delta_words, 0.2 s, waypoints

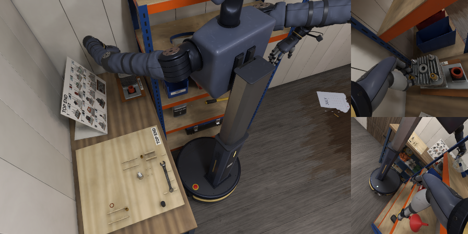R 569 893 963, 0 100 0, -88 0 -47, 96, tips 15 -12 123, 21 106 124, 4 106 125, -13 107 122, -28 104 102. L -394 944 1040, 1 100 0, -74 0 -68, 4, tips 17 -34 125, 25 -55 126, 6 -52 125, -10 -43 56, -22 -42 51. Base. Camera 1135, -3 83 55, 100 4 0

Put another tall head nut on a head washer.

R right 1 down 1t500500500i500500500m500500500r500500500 L right 3 down 1 ccw 5 open 5t500502499i500496500m500496500r500500500l500500500 B500500500
